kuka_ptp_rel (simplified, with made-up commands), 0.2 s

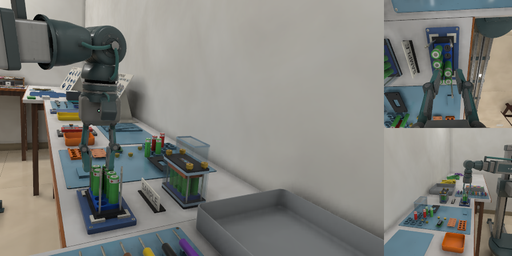R joints 70 96 29 28 0 -95 -70, 224 -484 898, 0 0 -100, 0 100 0, 32. Torso joints 586. Base. Camera -307 -379 1086, 84 -50 -19, -50 -86 9

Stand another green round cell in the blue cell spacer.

PTP_REL {A1 -0.11, A2 0.90, A3 1.4, A4 1.4, A5 0.00, A6 -0.89, A7 0.11}
